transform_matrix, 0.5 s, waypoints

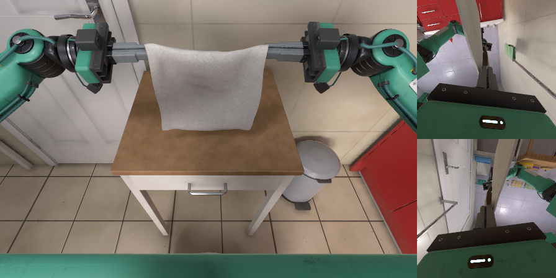R 523 -124 1083, 7 100 -1, -95 7 -31, 2. L 519 126 1083, 6 -100 -1, 95 5 32, 2. Base. Head 0 52. Camera 129 0 1300, 61 0 -79, 0 -100 0
right matrix: 0.311 -0.947 0.073 0.523 -0.030 0.067 0.997 -0.124 -0.950 -0.313 -0.007 1.083; gripper: 0.002
left matrix: 0.322 0.945 0.058 0.519 0.024 0.054 -0.998 0.126 -0.947 0.323 -0.005 1.083; gripper: 0.002
base: 0.000 0.000 0.000
head: 0.001 0.908

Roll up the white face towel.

right matrix: 0.260 -0.963 0.072 0.525 -0.021 0.069 0.997 -0.127 -0.965 -0.261 -0.002 1.093; gripper: 0.000
left matrix: 0.264 0.962 0.061 0.521 0.010 0.060 -0.998 0.123 -0.964 0.264 0.006 1.092; gripper: 0.000
head: 0.001 0.906
